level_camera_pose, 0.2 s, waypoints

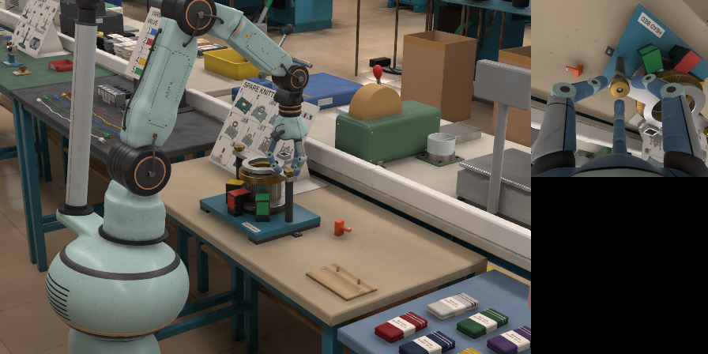R 62 752 2057, 0 100 0, -56 0 83, 40, tips 0 -28 146, 24 14 146, -25 14 146. Base. Camera 937, 0 35 94, 100 0 0
R515688764500600500444500583040t500500500i500500500m500500500 B500500500

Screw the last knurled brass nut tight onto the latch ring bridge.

R515688764500600500415500552020t500506498i491495496m509495496
